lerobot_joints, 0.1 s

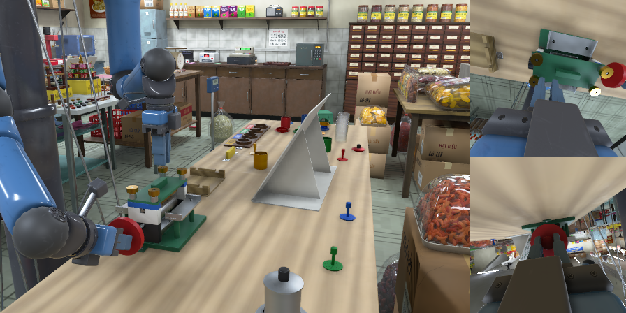R joints 17 9 60 49 -105 55, 391 -141 883, -23 84 -50, -96 -26 0, 24. L joints -30 -11 122 0 -112 46, 318 76 987, -1 1 -100, 27 -96 -1, 14. Torso joints 830. Base. Camera 972 -647 1273, -51 82 -28, 85 53 1
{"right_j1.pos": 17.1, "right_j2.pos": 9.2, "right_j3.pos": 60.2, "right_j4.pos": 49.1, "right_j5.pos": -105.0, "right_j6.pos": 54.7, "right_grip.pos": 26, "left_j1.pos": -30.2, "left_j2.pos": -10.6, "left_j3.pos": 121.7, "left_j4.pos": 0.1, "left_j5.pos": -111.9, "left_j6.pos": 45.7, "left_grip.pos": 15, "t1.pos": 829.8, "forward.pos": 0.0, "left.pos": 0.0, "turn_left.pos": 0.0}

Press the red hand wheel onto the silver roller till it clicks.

{"right_j1.pos": 17.0, "right_j2.pos": 9.0, "right_j3.pos": 60.4, "right_j4.pos": 49.1, "right_j5.pos": -104.9, "right_j6.pos": 54.8, "right_grip.pos": 0, "left_j1.pos": -30.3, "left_j2.pos": -10.6, "left_j3.pos": 121.7, "left_j4.pos": 0.1, "left_j5.pos": -111.9, "left_j6.pos": 45.7, "left_grip.pos": 15, "t1.pos": 829.8, "forward.pos": 0.0, "left.pos": 0.1, "turn_left.pos": 0.0}
